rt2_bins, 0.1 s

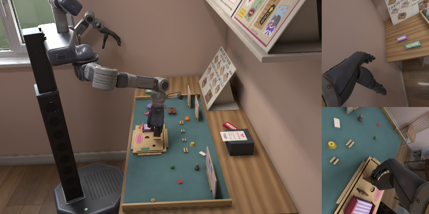R 327 -466 888, -1 34 -94, -46 -84 -30, 1, tips 15 38 125, 24 54 126, 6 55 125, -10 42 57, -21 41 52. L 367 367 1091, 0 0 -100, -100 0 0, 96, tips 15 12 123, 21 -106 124, 4 -106 125, -13 -107 122, -28 -104 102. Base. Camera -133 -1566 1697, 35 80 -49, 90 -42 -4

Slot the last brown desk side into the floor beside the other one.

0 129 128 126 128 128 128 255 128 128 128 128 128 128 128 128 128 128 128 128 128 128 128 128 128 128 128 128 128 0 128 128 128 128 128 128 128 128 128 128 128 128 128 128 128 128 128 128
